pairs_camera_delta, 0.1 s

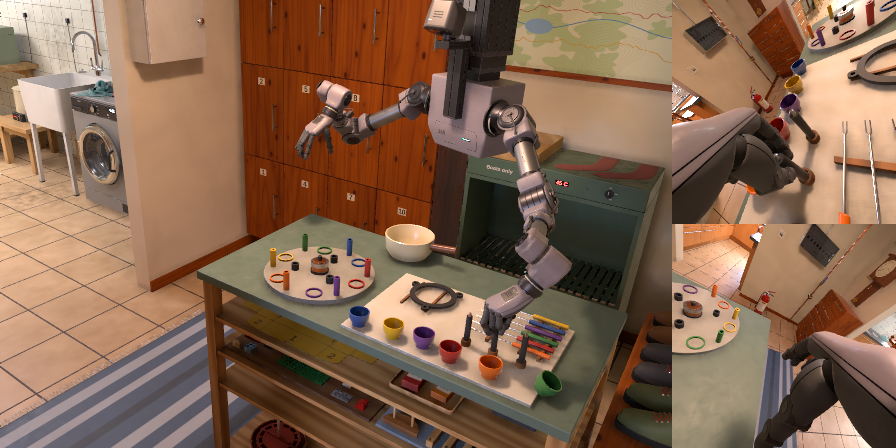R -67 -261 2147, -3 91 41, -82 21 -53, 96, tips 15 -12 123, 26 105 124, 5 106 125, -16 106 122, -40 102 103. L 410 273 1493, -3 91 41, 100 0 9, 9, tips 14 -35 124, 21 -59 126, 5 -58 125, -11 -41 63, -27 -38 58. Base. Camera 931, 3 -91 -41

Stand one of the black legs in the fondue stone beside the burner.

R: position x=+0 y=+0 z=+0 | L: position x=-1 y=-26 z=-5 rotation rx=-0.1 ry=+0.2 rz=+0.1 grip=-9 thumb thumb_x=+2 thumb_y=-11 thumb_z=-3 index index_x=-1 index_y=+8 index_z=-2 middle middle_x=+0 middle_y=+5 middle_z=-1 ring ring_x=+0 ring_y=+0 ring_z=-3 little little_x=+0 little_y=+0 little_z=-2 | base forward=+0 left=+0 turn_left=+0.0
